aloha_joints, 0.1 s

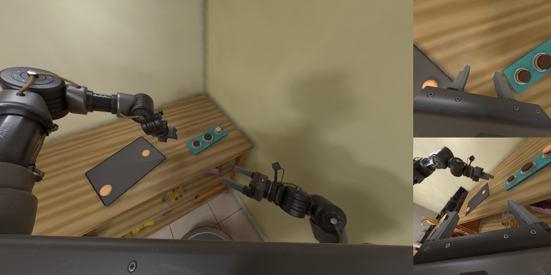R joints -13 18 3 139 -61 -12 -104, 353 -90 156, 48 86 -17, 66 -48 -57, 110. L joints 94 29 -119 103 -51 -25 -26, 592 206 81, 43 -5 -90, -10 -99 1, 53. Torso joints 817. Base. Camera 127 2 648, 64 1 -77, 2 -100 0
[1.646, 0.507, -2.084, 1.800, -0.896, -0.442, -0.453, 0.48, -0.225, 0.322, 0.052, 2.422, -1.073, -0.203, -1.810, 1.00, 0.817, 0.000, 0.000, 0.000]

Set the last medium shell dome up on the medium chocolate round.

[1.675, 0.635, -2.138, 1.892, -0.874, -0.468, -0.468, 0.48, -0.225, 0.323, 0.052, 2.424, -1.073, -0.203, -1.808, 1.00, 0.817, 0.000, 0.000, 0.000]
